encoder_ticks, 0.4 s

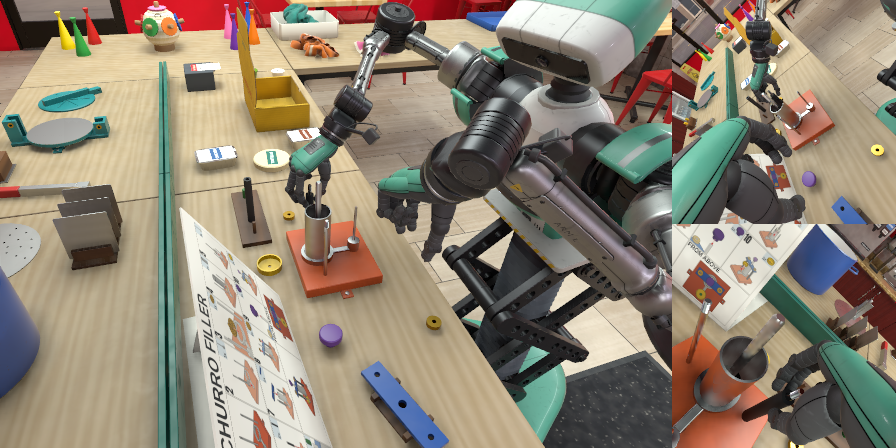R joints 133 58 -124 123 67 -52 63, 530 -156 135, 2 3 -100, 98 21 3, 18, tips 14 30 124, 24 62 125, 6 64 124, -10 42 57, -22 41 51. L joints 98 57 -54 93 119 -99 -42, 483 217 317, 0 0 -100, -3 100 0, 45, tips 15 -17 124, 23 -77 125, 6 -77 125, -10 -40 66, -21 -39 59. Torso joints 205. Base. Camera 736 606 690, -26 -74 -62, -95 30 4
3563,2709,633,3447,2808,1460,2762,18,14,30,124,24,62,125,6,64,124,-10,42,57,-22,41,51,3164,2700,1437,3106,3405,925,1568,45,15,-17,124,23,-77,125,6,-77,125,-10,-40,66,-21,-39,59,205,0,0,2048

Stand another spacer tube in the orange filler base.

3564,2710,633,3448,2810,1459,2760,26,14,26,124,24,66,125,6,67,125,-10,40,65,-22,40,56,3164,2700,1437,3106,3405,925,1568,45,15,-16,124,23,-77,125,6,-77,125,-10,-40,67,-21,-39,59,205,0,0,2048
